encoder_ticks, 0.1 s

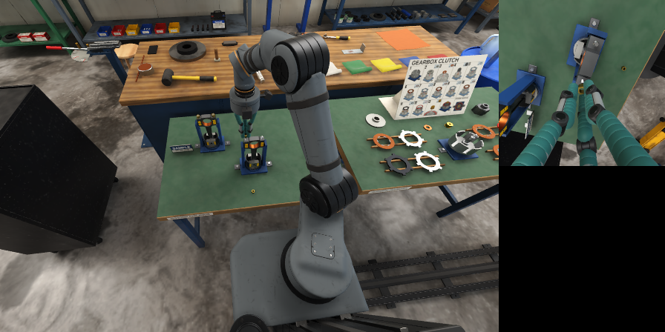R joints 20 -44 32 92 -18 65 -144, 571 107 241, 1 0 -100, -50 -86 -1, 12. Torso joints 836. Camera 10 160 857, 55 -7 -83, -12 -99 0
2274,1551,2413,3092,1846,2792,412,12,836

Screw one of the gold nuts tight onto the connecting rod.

2278,1548,2418,3100,1850,2776,416,0,836
